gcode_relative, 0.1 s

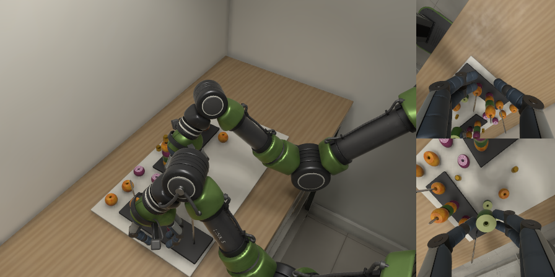R 607 5 170, 0 0 -100, -60 -80 1, 26, tips 0 -22 145, 12 20 146, -12 22 146. L 564 221 193, 0 0 -100, 87 50 0, 27, tips 0 23 145, 12 -22 146, -12 -21 146. Base. Camera 300 519 900, 30 -63 -71, -90 -43 0

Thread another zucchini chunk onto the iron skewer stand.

T1 G91 G1 X-0.8 Y24.4 Z6.4 A0.2 B-0.4 C1.1 S11.1
